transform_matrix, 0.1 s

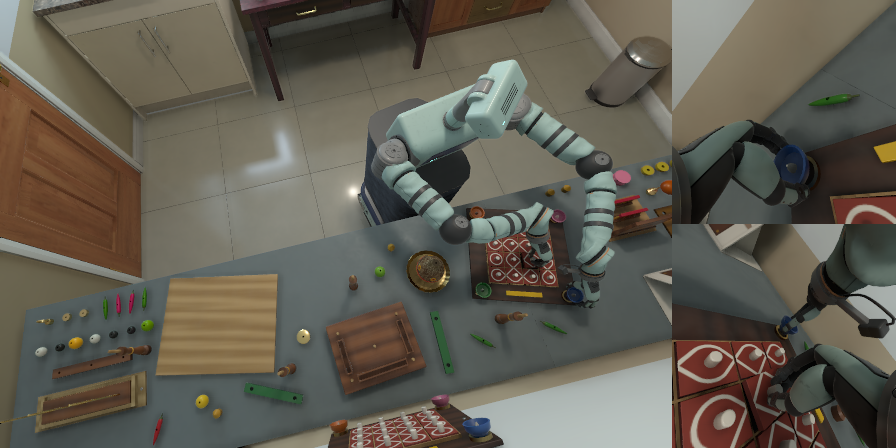R 594 125 48, 7 -3 -100, 100 6 7, 6, tips 12 28 105, 20 47 105, 6 45 105. L 754 176 45, 0 0 -100, -100 -2 0, 43, tips 13 -9 104, 20 -65 105, 6 -65 105. Base. Camera 598 -556 1182, -34 8 -94, 39 92 -7
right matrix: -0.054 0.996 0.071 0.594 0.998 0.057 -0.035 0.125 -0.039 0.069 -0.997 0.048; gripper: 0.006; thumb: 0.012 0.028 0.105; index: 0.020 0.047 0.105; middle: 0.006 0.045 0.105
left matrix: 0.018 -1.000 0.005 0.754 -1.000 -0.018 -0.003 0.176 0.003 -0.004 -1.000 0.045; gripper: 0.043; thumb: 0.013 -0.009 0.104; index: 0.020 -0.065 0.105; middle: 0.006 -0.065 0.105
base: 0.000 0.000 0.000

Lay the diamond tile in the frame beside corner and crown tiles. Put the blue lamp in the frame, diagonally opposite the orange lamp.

right matrix: -0.054 0.996 0.071 0.594 0.998 0.056 -0.035 0.125 -0.039 0.069 -0.997 0.048; gripper: 0.000; thumb: 0.012 0.034 0.103; index: 0.019 0.045 0.104; middle: 0.005 0.041 0.103
left matrix: 0.018 -1.000 0.005 0.754 -1.000 -0.018 -0.003 0.176 0.003 -0.005 -1.000 0.045; gripper: 0.028; thumb: 0.013 -0.018 0.103; index: 0.019 -0.061 0.104; middle: 0.006 -0.061 0.104
